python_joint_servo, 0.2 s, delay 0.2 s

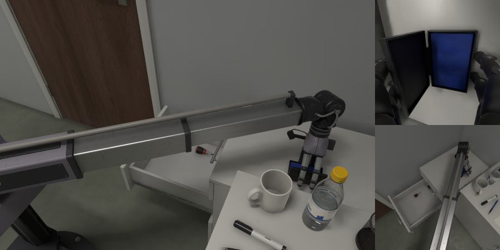R joints -37 275 301 -14 -99 -58, 897 567 636, 2 -29 -96, -7 95 -29, 116, tips 18 -68 147, 18 64 149, -18 63 149, -18 -62 149. Torso joints 541. Camera 811 -127 1485, -31 63 -71, 91 41 -4
arm.servo_j([-0.650, 0.275, 0.301, -0.253, -1.731, -1.017])
arm.gripper.move(0.116)
arm.move_thumb(0.018, -0.068, 0.147)
arm.move_index(0.018, 0.064, 0.149)
arm.move_middle(-0.018, 0.063, 0.149)
arm.move_ring(-0.018, -0.062, 0.149)
torso.move(0.541)

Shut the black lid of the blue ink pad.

arm.servo_j([-0.658, 0.278, 0.304, -0.249, -1.732, -1.008])
arm.gripper.move(0.094)
arm.move_thumb(0.018, -0.059, 0.150)
arm.move_index(0.018, 0.051, 0.151)
arm.move_middle(-0.018, 0.050, 0.150)
arm.move_ring(-0.018, -0.050, 0.150)
torso.move(0.540)
